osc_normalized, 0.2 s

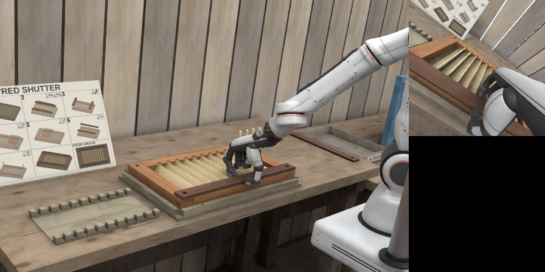R 467 197 54, -1 2 -100, 100 1 -1, 18, tips 23 39 155, 24 94 156, 9 64 89, -14 61 80, -31 60 73. Base. Camera -585 1319 725, 70 -63 -33, -64 -76 11

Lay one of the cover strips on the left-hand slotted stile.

[-0.002, 0.003, 0.004, 0.000, 0.000, 0.000, 0.95, 0.000, 0.000, 0.000, 0.000, 0.000, 0.000, 0.000, 0.000, 0.000, 0.000, 0.000, 0.000, 0.000, 0.000, 0.000, 0.000, 0.000, 0.000]
